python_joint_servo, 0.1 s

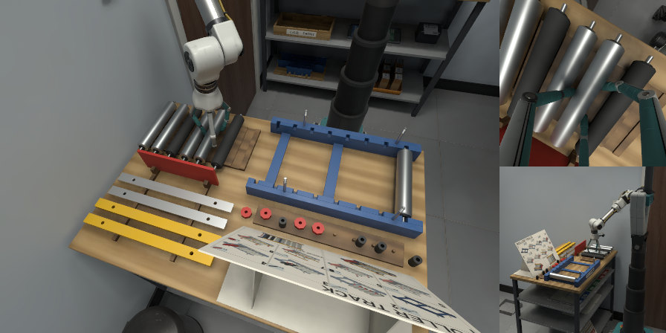R joints 77 60 -120 99 68 -56 -40, 488 -434 34, 0 -12 -99, 1 99 -12, 57, tips 0 -22 201, 37 21 200, -34 23 200. Torso joints 530. Base. Camera 983 -86 683, -52 -24 -82, -32 95 -7
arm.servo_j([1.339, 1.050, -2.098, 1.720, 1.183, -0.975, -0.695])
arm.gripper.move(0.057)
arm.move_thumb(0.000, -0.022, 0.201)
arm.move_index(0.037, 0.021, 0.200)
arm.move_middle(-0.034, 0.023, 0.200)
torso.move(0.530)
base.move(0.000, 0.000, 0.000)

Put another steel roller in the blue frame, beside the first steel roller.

arm.servo_j([1.446, 1.099, -2.103, 1.827, 1.213, -1.065, -0.687])
arm.gripper.move(0.042)
arm.move_thumb(0.000, 0.000, 0.195)
arm.move_index(0.028, 0.002, 0.197)
arm.move_middle(-0.027, 0.005, 0.197)
torso.move(0.528)
